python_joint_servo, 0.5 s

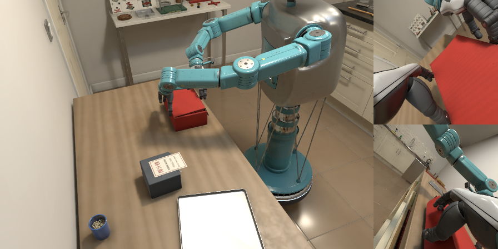R joints 78 22 -83 88 103 -35 -38, 486 85 67, 3 39 -92, 7 92 39, 63, tips 15 8 124, 21 86 126, 4 86 125. L joints 88 17 -77 35 108 -68 -69, 659 141 65, 7 1 -100, -21 98 0, 96, tips 13 7 123, 21 -107 123, 4 -106 125. Torso joints 282. Base. Camera 683 1171 769, -8 -78 -62, -99 15 -6
right.servo_j([1.357, 0.387, -1.444, 1.536, 1.805, -0.605, -0.667])
right.gripper.move(0.063)
right.move_thumb(0.015, 0.008, 0.124)
right.move_index(0.021, 0.086, 0.126)
right.move_middle(0.004, 0.086, 0.125)
left.servo_j([1.543, 0.295, -1.338, 0.619, 1.891, -1.190, -1.196])
left.gripper.move(0.096)
left.move_thumb(0.013, 0.007, 0.123)
left.move_index(0.021, -0.107, 0.123)
left.move_middle(0.004, -0.106, 0.125)
torso.move(0.282)
base.move(0.000, 0.000, 0.000)

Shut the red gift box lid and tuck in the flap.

right.servo_j([1.413, 0.385, -1.425, 1.541, 1.798, -0.633, -0.602])
right.gripper.move(0.067)
right.move_thumb(0.014, 0.008, 0.124)
right.move_index(0.021, 0.086, 0.125)
right.move_middle(0.000, 0.093, 0.126)
left.servo_j([1.540, 0.300, -1.340, 0.634, 1.890, -1.184, -1.184])
left.move_thumb(0.020, 0.007, 0.123)
left.move_index(0.023, -0.113, 0.121)
